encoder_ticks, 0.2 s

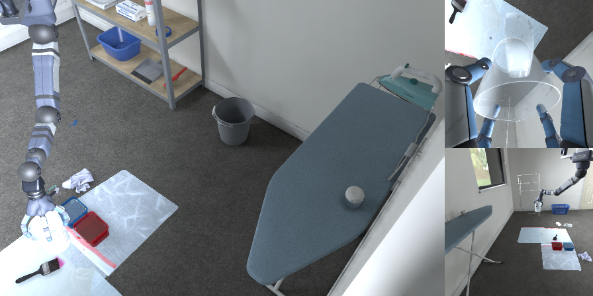R joints 5 45 52 0 -74 -26, 628 -50 772, 39 -3 -92, 86 36 35, 115, tips 0 -70 146, 62 -2 146, 0 61 146, -63 -2 146. Torso joints 294. Base. Camera 1376 511 1994, -65 10 -76, 15 99 -1
2099,2559,2638,2052,1209,1756,115,0,-70,146,62,-2,146,0,61,146,-63,-2,146,294,0,0,2048

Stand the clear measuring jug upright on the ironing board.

2099,2560,2643,2052,1203,1756,100,1,-24,141,7,-15,129,-5,18,137,-10,-3,133,294,0,0,2048
